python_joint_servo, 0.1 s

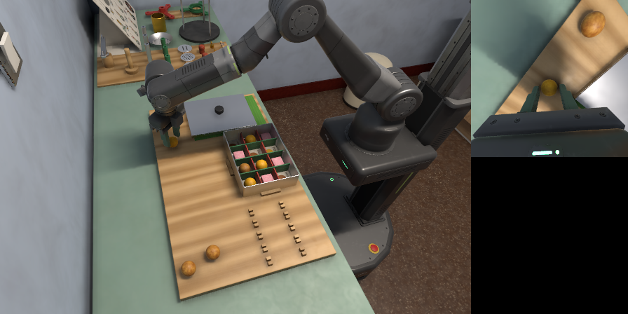R joints 6 60 53 0 67 39, 708 -138 54, 0 0 -100, -71 -70 0, 41. Torso joints 427. Base. Camera 721 536 749, -21 -61 -77, -96 28 3
arm.servo_j([0.113, 1.043, 0.933, 0.002, 1.164, 0.678])
arm.gripper.move(0.041)
torso.move(0.427)
base.move(0.000, 0.000, 0.000)

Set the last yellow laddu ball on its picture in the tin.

arm.servo_j([0.113, 1.046, 0.927, 0.003, 1.169, 0.686])
arm.gripper.move(0.037)
